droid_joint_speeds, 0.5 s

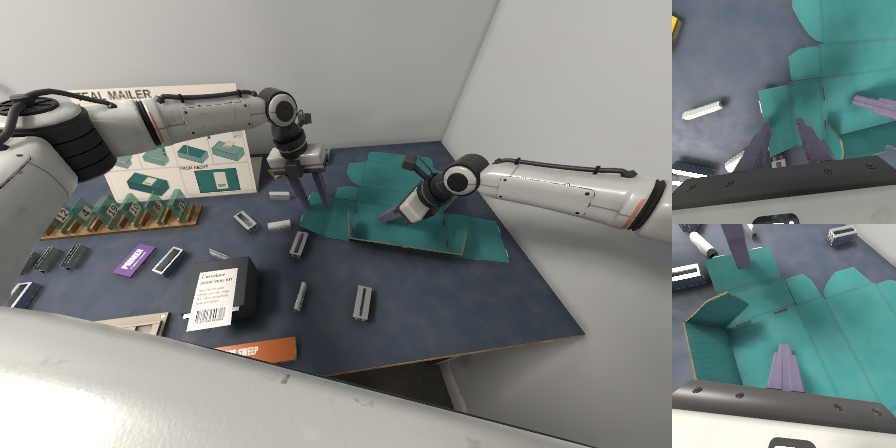R joints 86 28 -107 84 92 -41 -8, 565 -34 19, 25 44 -86, 88 -47 1, 0. L joints 87 35 -96 77 99 -73 43, 547 159 55, 1 -22 -97, 4 -97 23, 48. Torso joints 344. Base. Head 12 52. Camera 139 17 506, 60 13 -79, 21 -98 0

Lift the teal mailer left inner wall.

[0.06, 0.04, 0.03, 0.07, -0.04, 0.00, 0.05, 0.99, 0.01, 0.04, -0.01, 0.02, -0.05, -0.05, 0.00, 0.65, 0.001, 0.000, 0.000, 0.000, 0.00, 0.00]
